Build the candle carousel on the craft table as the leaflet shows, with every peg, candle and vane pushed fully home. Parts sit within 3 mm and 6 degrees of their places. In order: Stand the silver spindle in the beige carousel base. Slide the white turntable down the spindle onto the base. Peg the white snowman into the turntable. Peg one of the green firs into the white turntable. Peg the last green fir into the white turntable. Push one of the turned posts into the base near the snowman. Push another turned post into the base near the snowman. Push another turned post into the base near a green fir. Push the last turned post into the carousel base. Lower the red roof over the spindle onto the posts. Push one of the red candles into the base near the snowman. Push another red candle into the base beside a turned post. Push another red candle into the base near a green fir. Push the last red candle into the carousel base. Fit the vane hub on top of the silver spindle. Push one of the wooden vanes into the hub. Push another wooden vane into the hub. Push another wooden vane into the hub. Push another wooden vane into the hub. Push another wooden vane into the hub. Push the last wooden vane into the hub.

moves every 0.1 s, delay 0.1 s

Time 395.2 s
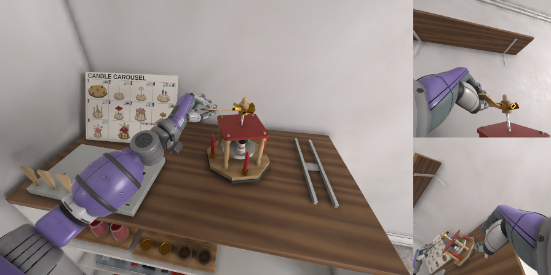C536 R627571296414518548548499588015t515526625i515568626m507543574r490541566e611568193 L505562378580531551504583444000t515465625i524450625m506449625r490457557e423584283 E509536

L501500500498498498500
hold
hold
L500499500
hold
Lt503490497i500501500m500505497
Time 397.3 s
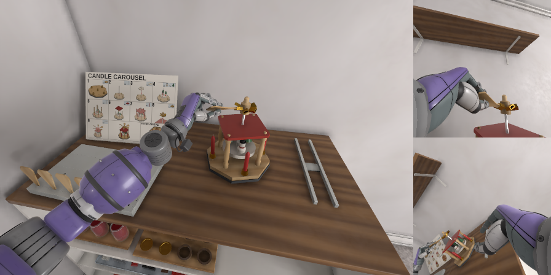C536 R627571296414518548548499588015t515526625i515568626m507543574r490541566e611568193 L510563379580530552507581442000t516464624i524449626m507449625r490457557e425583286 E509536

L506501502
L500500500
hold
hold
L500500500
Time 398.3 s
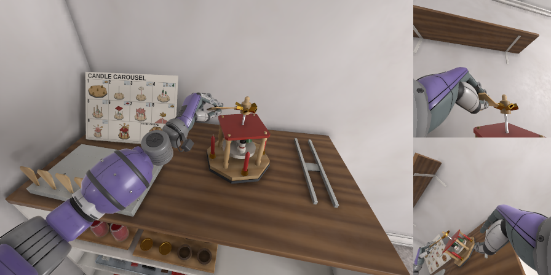C536 R627571296414518548548499588015t515526625i515568626m507543574r490541566e611568193 L509562379580530552507581442000t515464624i524449626m506449625r490457557e425582286 E509536

L495499498
L497499499
hold
hold
L497499500501502500500
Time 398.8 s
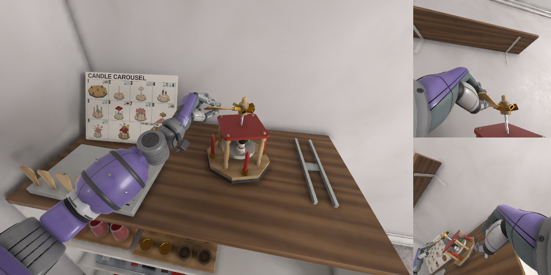C536 R627571296414518548548499588015t515526625i515568626m507543574r490541566e611568193 L508562379580530552507581442000t515464624i524449626m506449625r490457557e424582285 E509536

L493498499503504500500
L492500500503505501500
L494500501502505501500
L496500501
hold
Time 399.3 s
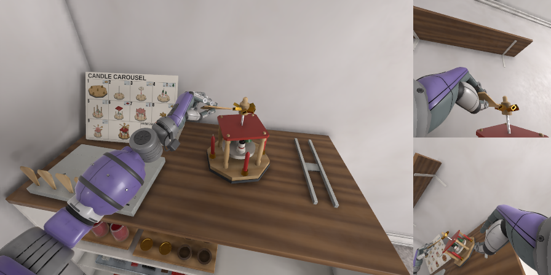C536 R627571296414518548548499588015t515526625i515568626m507543574r490541566e611568193 L505562379583529547502583445000t515464624i524449626m506449625r490457557e427586283 E509536

Lt502491497i499504498m500504498
hold
hold
hold
L502499499505499501500
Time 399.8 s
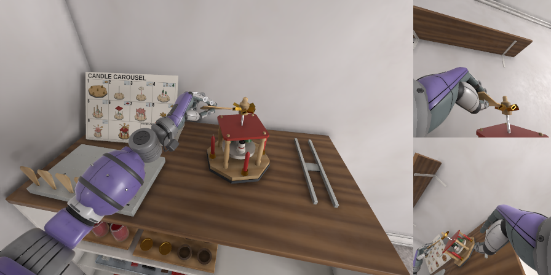C536 R627571296414518548548499588015t515526625i515568626m507543574r490541566e611568193 L505562379583529547502583444000t516463624i525448626m506449625r490457557e427586283 E509536

L504499498508497503500
L503501498506498502500
hold
hold
hold
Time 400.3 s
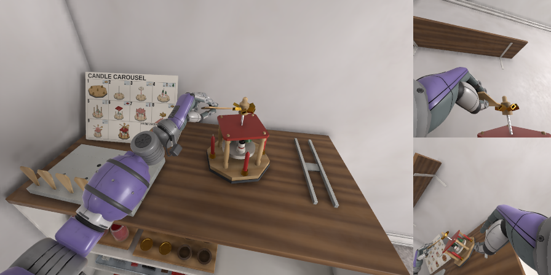C536 R627571296414518548548499588015t515526625i515568626m507543574r490541566e611568193 L506562378582527551501587451000t516463624i525448626m506449625r490457557e433590280 E509536

hold
L501500500500499501500
L501501500501497503500
L502501501501497503500
L504501502
L504501502
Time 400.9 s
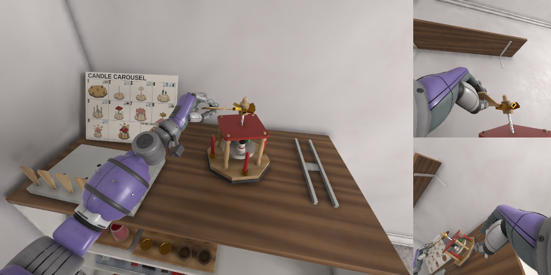C536 R627571296414518548548499588015t515526625i515568626m507543574r490541566e611568193 L506562378579529554500588452000t516463624i525448626m506449625r490457557e431589281 E509536

L504501501
L503501501
L503501501
L503501501
L504501502
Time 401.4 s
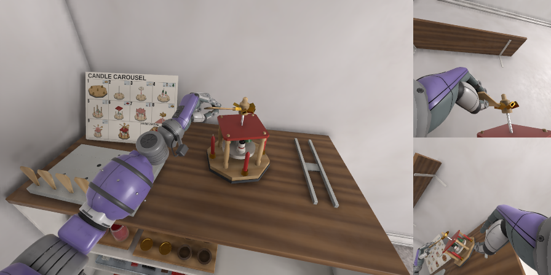C536 R627571296414518548548499588015t515526625i515568626m507543574r490541566e611568193 L508563379579529554500588452000t516463624i525448626m506449625r490457557e433589282 E509536

L505501502
L505501502
L506501502
L506501502
L505501502
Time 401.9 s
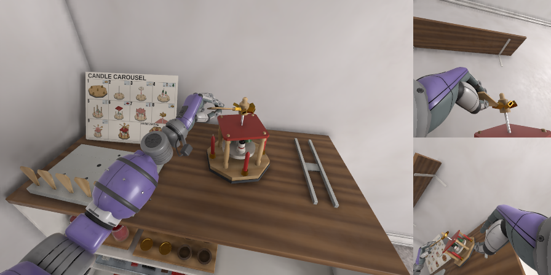C536 R627571296414518548548499588015t515526625i515568626m507543574r490541566e611568193 L511563380579529554500588452000t516463624i525448626m506449625r490457557e436590282 E509536

L503501502
L502501501
hold
hold
hold
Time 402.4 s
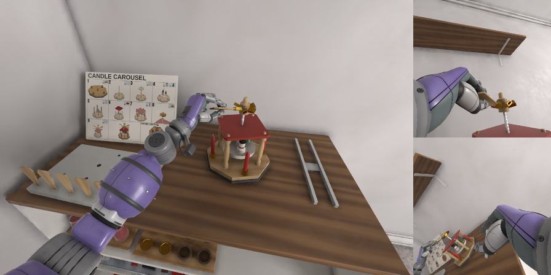C536 R627571296414518548548499588015t515526625i515568626m507543574r490541566e611568193 L513564381579529554500588452000t516463624i525448626m506449625r490457557e438590283 E509536

L503499495500493500500
L507498489500486500500e473488504
L511499483501478500500e479489506
L514502480500473500500e505501501
L520503479499468500500
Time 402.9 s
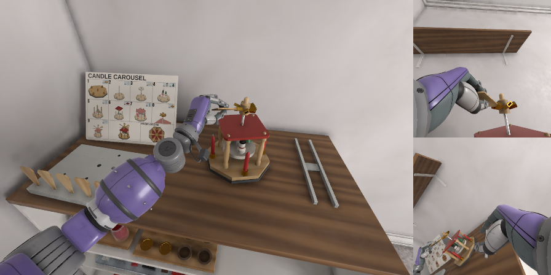C536 R627571296414518548548499588015t515526625i515568626m507543574r490541566e611568193 L515563377567528568510588454000t516463624i525448626m506449625r490457557e431587284 E509536

L526501479499464500500
L528501483500463501500
L529501487500463501500e584499494
L526500490500469500500e571486502
L519499494500479500500e546480508
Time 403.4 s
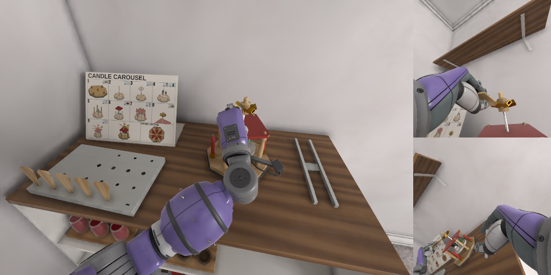C536 R627571296414518548548499588015t515526625i515568626m507543574r490541566e611568193 L525564369514529595535588468000t516463624i525448626m506449625r490457557e463592280 E509536

L510499497500488500500e526485507
L504499499e512493504
L501500500499499500500
hold
Lt500492498
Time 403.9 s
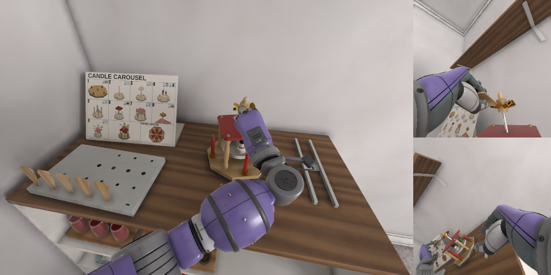C536 R627571296414518548548499588015t515526625i515568626m507543574r490541566e611568193 L530564367494529595541588476000t516463624i525448626m506449625r490457557e476586282 E509536

Lt500496499i499502499m500502499
L500500500500500499500t501500500i500499500m500499500e499497504
Lt500501500e499497504
Lt500502500i500498500m500498500
Lt500502500i500498500m500498500
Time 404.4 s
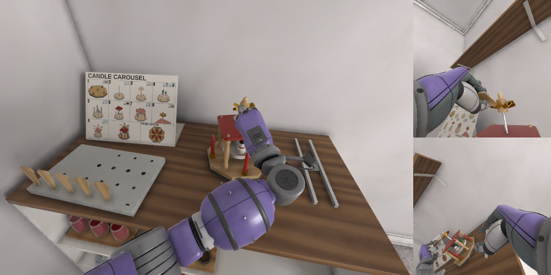C536 R627571296414518548548499588015t515526625i515568626m507543574r490541566e611568193 L530564367494529595542588476003t516465624i525447626m507448625r490457557e475586283 E509536

Lt500503500i500496500m500497500
Lt500508500i500488500m500489500r500501504
Lt499510500i500487500m500486500r500502506
Lt499507500i499490500r500502506
Lt499502500r500501504
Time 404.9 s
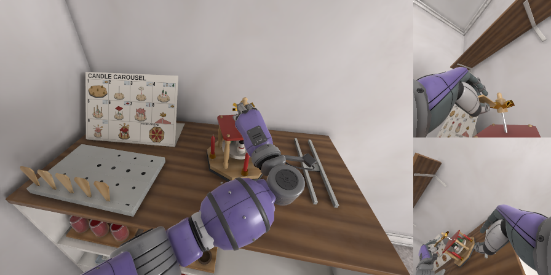C536 R627571296414518548548499588015t515526625i515568626m507543574r490541566e611568193 L530564367494529595542587476021t516473624i525436626m507437625r490459561e475586283 E509536

Lr500500503
L500500499r500500502
L499499492e495500502
L497497484e489500505
L495496476500502500500e481501507
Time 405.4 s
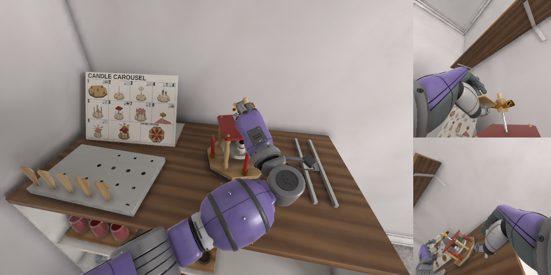C536 R627571296414518548548499588015t515526625i515568626m507543574r490541566e611568193 L529564365494529595542587476028t515475624i524432626m507432625r490460566e474586283 E509536

L492496472500506501500e472506504
L479494468500514503500e448513499
L463493469500521505500e423514492
L447494478499529506500e399511480
L439495488499534507500t500497500i500504500m500502501e388500467
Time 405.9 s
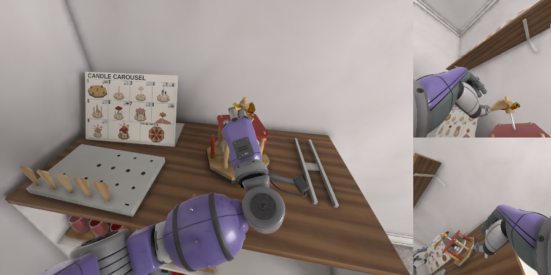C536 R627571296414518548548499588015t515526625i515568626m507543574r490541566e611568193 L521561351511530595533589468028t515475624i524432626m507432625r490460566e452590284 E509536

L441495494498534508500i500502499m500501500e389477467
L446495498497533509500t500499500i500502500e396449474
L450496501495532510500t500499500i500501500m500501500
L447497503492533513500t501495499i500504500m500503500r500500499
L446498503488532517500t500498500i500502500r500500501
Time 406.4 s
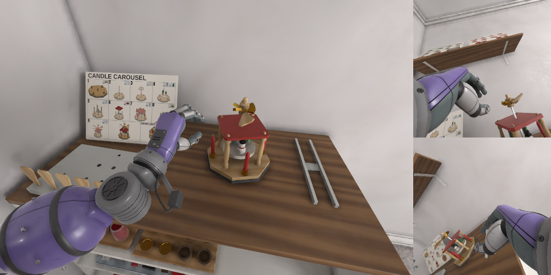C536 R627571296414518548548499588015t515526625i515568626m507543574r490541566e611567193 L493559347557540571494589454024t515473624i524434626m507433625r490460566e397573270 E509536

L446499503486529521500t500497499i500502499r499500500e466426485
L449500502486522523500t500501500i500499500r500500501e483445492
L449504502485515527500e492465496
L450507499484508530500
L450513496484500532500
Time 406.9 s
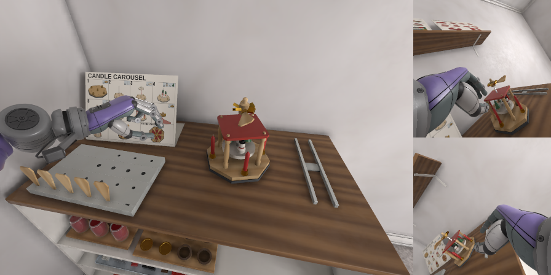C536 R627571296414518548548499588015t515526625i515568626m507543574r490541566e611567193 L466561346558577528440563451019t515470624i524436625m507436625r490460566e379540263 E509536

L451517494486492533500
L454522493488484531500
L460528492491476527500
L464536491493470523500
L472541492496469518500
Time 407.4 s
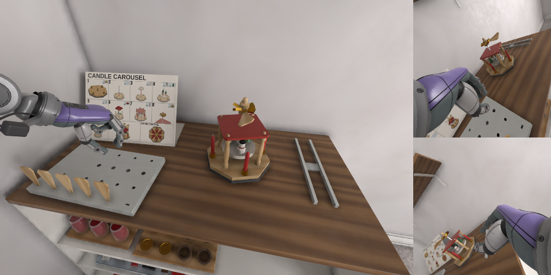C536 R627571296414518548548499588015t515526625i515568626m507543574r490541566e611567193 L439572343504599511433511427019t515470624i524436625m507436625r490460566e378534260 E509536

L480544494499471513500
L489540497500477508500
L495532498500484505500
L499522499500492502500
L501515499500497501500
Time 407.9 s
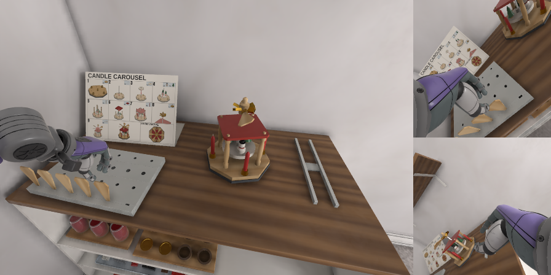C536 R627571296414518548548499588015t515526625i515568626m507543574r490541566e611567193 L427592340480598503473497404019t515470624i524436625m507436625r490460566e378537261 E509536

L500509499
hold
hold
hold
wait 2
L500508499
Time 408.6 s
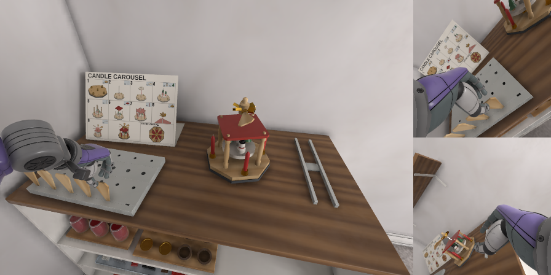C536 R627571296414518548548499588015t515526625i515568626m507543574r490541566e611567193 L427596340479598502476497403019t515470624i524436625m507436625r490460566e379539262 E509536

L500517498
L499519498500500499500
L499517499
L498514500
L499512500t500499500i500503500m500502500
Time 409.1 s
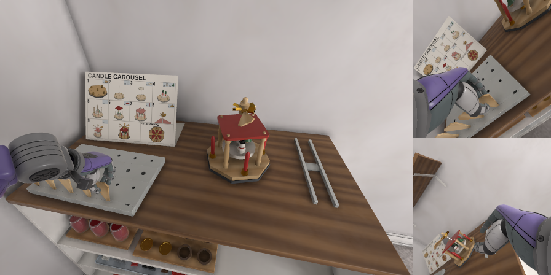C536 R627571296414518548548499588015t515526625i515568626m507543574r490541566e611567193 L427604339480598502476497403019t515470624i524436625m507436625r490460566e379541261 E509536

L499507500t500496500i500505500m500505500
L500503500i500505500
L500501500i500505500m500505500
Lt500497500i500505500m500505500
Li500505500m500505500
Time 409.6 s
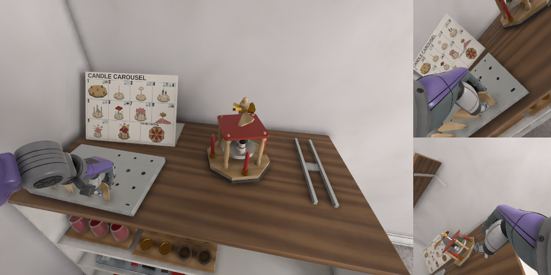C536 R627571296414518548548499588015t515526625i515568626m507543574r490541566e611567193 L426607339480598502475497403010t515467624i524442626m507442625r490460566e379541262 E509536

Lt500497501i500506500m500505500
Lt500497501i500505500m500505500
Lt500496500
Li499502499m500501499r500500499
Lt501492497i498504498m499502498r500500497
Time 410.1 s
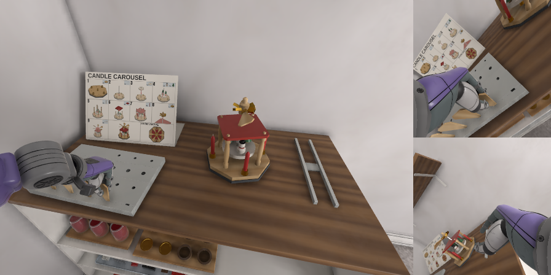C536 R627571296414518548548499588015t515526625i515568626m507543574r490541566e611567193 L426607339480598502476497403002t515465625i524448626m507448626r490460566e379541262 E509536

L500499500
L500493500t501491497i499505498m499505498r500500497
L500485500r500500497
L501479501501501499500r500500497
L503475502500503497500
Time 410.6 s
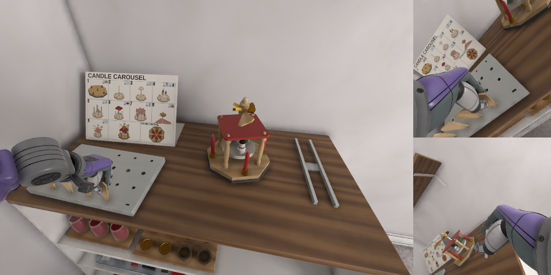C536 R627571296414518548548499588015t515526625i515568626m507543574r490541566e611567193 L426604339480598502476497403000t515463624i524448626m506448625r490460562e379540261 E509536

L510471507499507492500r500500497
L520467512499511486500
L530466516501515480500
L538467520503518474500t500491498i499505499r500499499
L541470522506518470500e505502512
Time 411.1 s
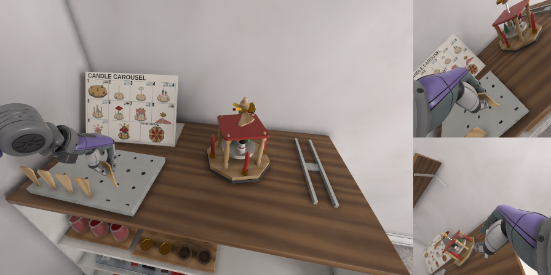C536 R627571296414518548548499588015t515526625i515568626m507543574r490541566e611567193 L435588344499600504461503408000t515463624i524449625m506448625r490460558e379538261 E509536

L543473523509517468500e507508514
L544476524512513467500
L545480523514509468500
L546482523516504469500t501491497r500499499
L548484523517499470500
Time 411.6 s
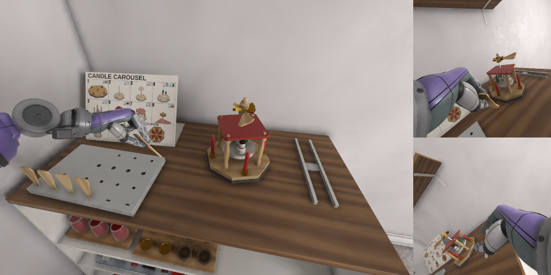C536 R627571296414518548548499588015t515526625i515568626m507543574r490541566e611567193 L461573355554583512450544426000t515464625i524449626m506448625r490459558e383544269 E509536

L549487523516494474500
L551490523516490477500
L550491522514488481500
L550494520513487485500
L545496517510488490500
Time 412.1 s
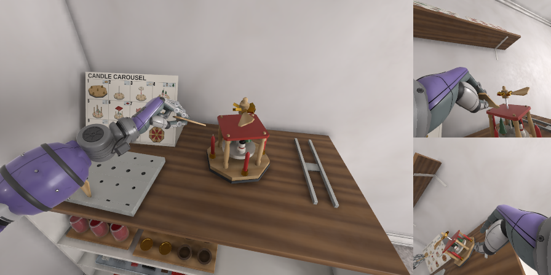C536 R627571296414518548548499588015t515526625i515568626m507543574r490541566e611567193 L488564368581544538485579441000t515464625i524450626m506448625r490458557e402573277 E509536

L535499514506491493500
L525501509504495496500
L516503506502497498500
L510502504
L507501503
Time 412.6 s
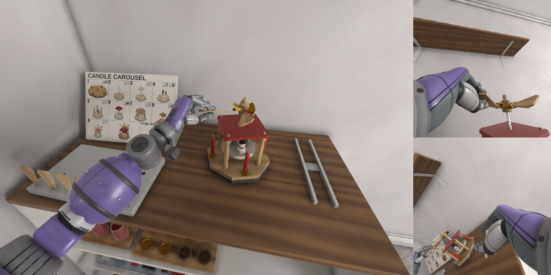C536 R627571296414518548548499588015t515526625i515568626m507543574r490541566e611567193 L504563375579530553502586449000t515464625i524450626m506448625r490458557e424587280 E509536

hold
L501501500
hold
hold
hold
L500498501498500496500
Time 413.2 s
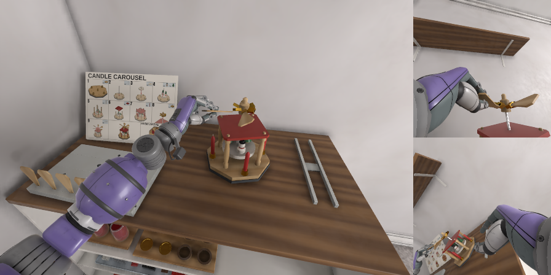C536 R627571296414518548548499588015t515526625i515568626m507543574r490541566e611567193 L506563376579530554502586449000t515464625i524450626m506448625r490458557e427588281 E509536

L499497501497500492500
hold
L500499500499500498500
hold
hold
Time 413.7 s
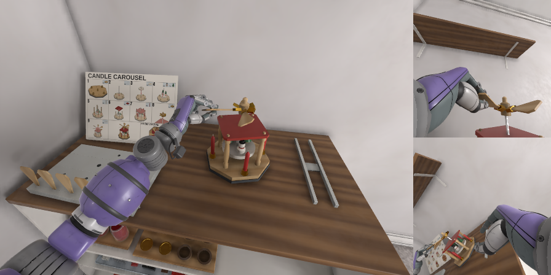C536 R627571296414518548548499588015t515526625i515568626m507543574r490541566e611568193 L506562376581525553509584446000t515464625i524450626m506448625r490458557e429590280 E509536

hold
L501500500500499500500
L501500499499499500500
L502500500
L503500502
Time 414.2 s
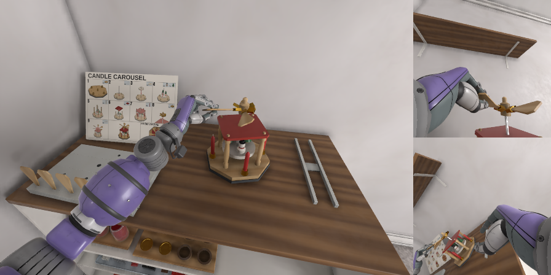C536 R627571296414518548548499588015t515526625i515568626m507543574r490541566e611568193 L506562376581526553509583446000t515464625i524450626m506448625r490458557e428589280 E509536

L504501502
L504500501
L503500501
L503501502
L503501502t502490497m500503499
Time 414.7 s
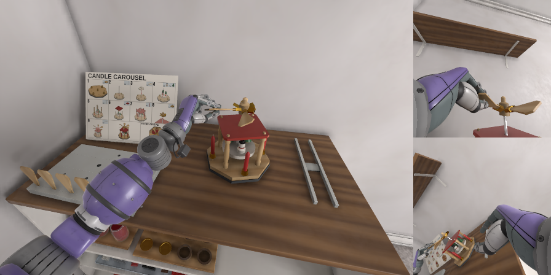C536 R627571296414518548548499588015t515526625i515568626m507543574r490541566e611567193 L508562377581526553509583446000t515464625i524450626m506448625r490458557e430589281 E509536

L504501502
L505501502
L505501502
L505501502
L505502502
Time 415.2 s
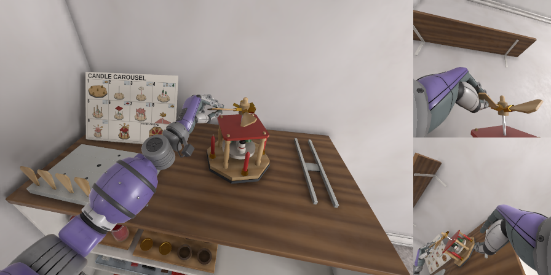C536 R627571296414518548548499588015t515526625i515568626m507543574r490541566e611567193 L511563378581526553509583446000t515463625i524450626m506448626r490458557e433589281 E509536

L505501502
L504501502
hold
L501500501
hold
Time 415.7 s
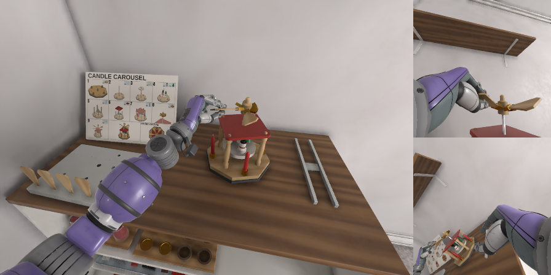C536 R627571296414518548548499588015t515526625i515568626m507543574r490541566e611567193 L513563379581526553509583446000t515463625i524449626m506448626r490458557e435590282 E509536

hold
hold
L496500498
L493499497
L491499497
L492499497
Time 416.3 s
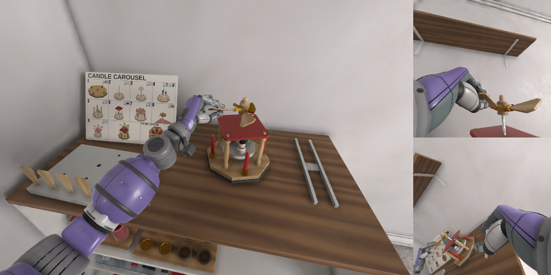C536 R627571296414518548548499588015t515526625i515568626m507543574r490541566e611568193 L511563378581526553509583446000t515463625i524449626m506448626r490458557e434590281 E509536

L492499497m500505498
L492498497
L492498498
L493499498
L496499499
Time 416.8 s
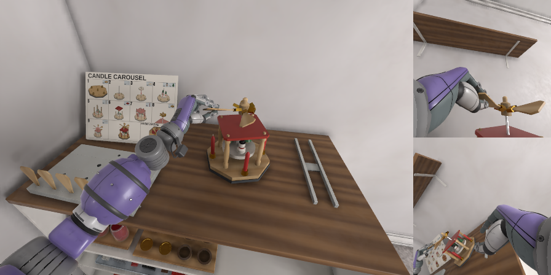C536 R627571296414518548548499588015t515526625i515568626m507543574r490541566e611568193 L506562377581526553509583445000t515464625i524450626m507448626r490458557e428589280 E509536

hold
hold
L500500500
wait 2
L502501496501495499500
L503502492502492498500
L502502493502494498500e512513489
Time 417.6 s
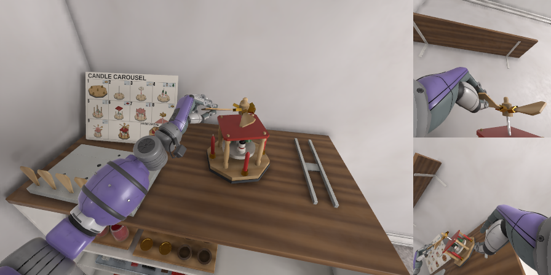C536 R627571296414518548548499588015t515526625i515568626m507543574r490541566e611567193 L506562376579525555511584446000t515464625i524449626m507448626r490458557e428590279 E509536

Le508507494
hold
hold
hold
hold
L501500501
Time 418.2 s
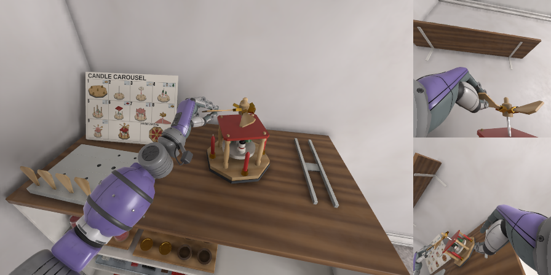C536 R627571296414518548548499588015t515526625i515568626m507543574r490541566e611568193 L506563375577523560515584448000t515464625i524449626m507448626r490458557e431593276 E509536

L502500501
L503500502
L504501502
L504501502
L504500502500500501500
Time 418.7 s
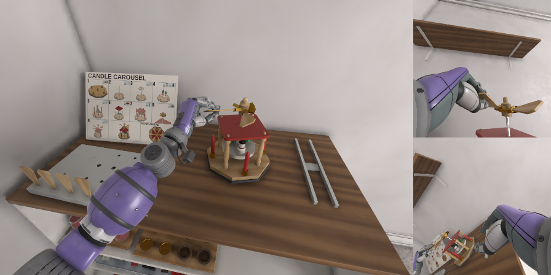C536 R627571296414518548548499588015t515526625i515568626m507543574r490541566e611568193 L508563376577523560515584448000t515464625i524449626m507448626r490458557e433593277 E509536

L503500502
L502501501
L504502501
L505501502
L505501503
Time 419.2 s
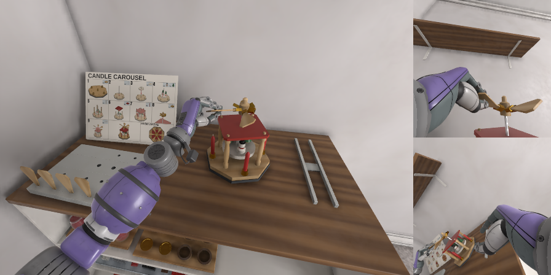C536 R627571296414518548548499588015t515526625i515568626m507543574r490541566e611568193 L510563376577523560515584448000t515464625i524449626m507448626r490458557e434593278 E509536

L505501503
L505501502
L505501502
L504501502
L503500502
